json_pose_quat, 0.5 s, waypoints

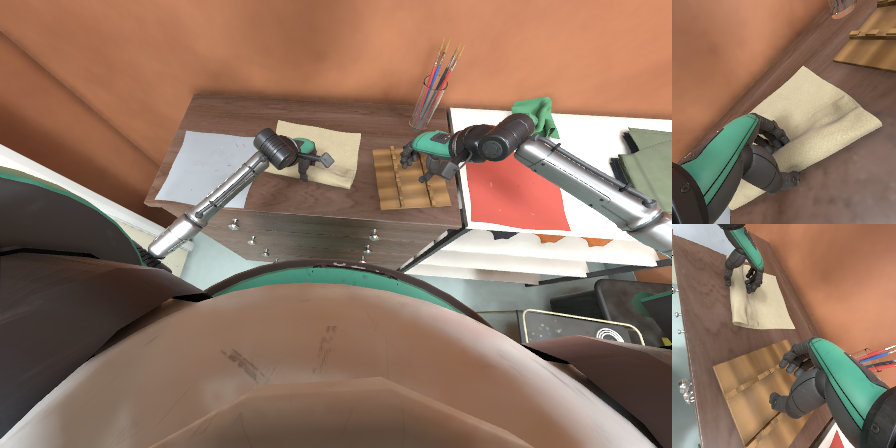R 441 -136 241, 1 0 -100, 70 71 1, 40, tips 15 19 124, 21 75 125, 4 74 125, -13 75 122, -27 77 109. L 454 152 170, -2 0 -100, -100 9 2, 43, tips 15 -16 125, 21 -74 126, 4 -74 126, -13 -72 122, -28 -72 109. Base. Head 9 66. Camera 72 9 719, 38 6 -92, 15 -99 0
{"right": {"position": [0.441, -0.136, 0.241], "rotation": [0.002, 0.380, 0.925, 0.003], "gripper": 0.040, "thumb": [0.015, 0.019, 0.124], "index": [0.021, 0.075, 0.125], "middle": [0.004, 0.074, 0.125], "ring": [-0.013, 0.075, 0.122], "little": [-0.027, 0.077, 0.109]}, "left": {"position": [0.454, 0.152, 0.170], "rotation": [0.006, 0.676, -0.737, -0.007], "gripper": 0.043, "thumb": [0.015, -0.016, 0.125], "index": [0.021, -0.074, 0.126], "middle": [0.004, -0.074, 0.126], "ring": [-0.013, -0.072, 0.122], "little": [-0.028, -0.072, 0.109]}, "base": [0.000, 0.000, 0.000], "head": [0.150, 1.148]}

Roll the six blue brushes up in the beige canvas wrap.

{"left": {"position": [0.450, 0.153, 0.169], "rotation": [0.010, 0.676, -0.737, -0.010], "gripper": 0.027, "thumb": [0.015, -0.023, 0.124], "index": [0.021, -0.068, 0.125], "middle": [0.004, -0.071, 0.125], "ring": [-0.013, -0.068, 0.122], "little": [-0.028, -0.068, 0.109]}, "head": [0.147, 1.147]}
